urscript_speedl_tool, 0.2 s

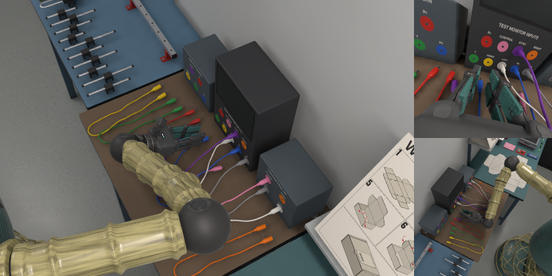R -33 1287 866, 87 30 40, 42 0 -91, 22. Camera 1333, 0 83 55, 100 0 0

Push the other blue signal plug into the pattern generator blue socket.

speedl(in_tool([0.017, -0.002, 0.050, 0.00, 0.00, 0.00]), a=5)
rq_move(206)
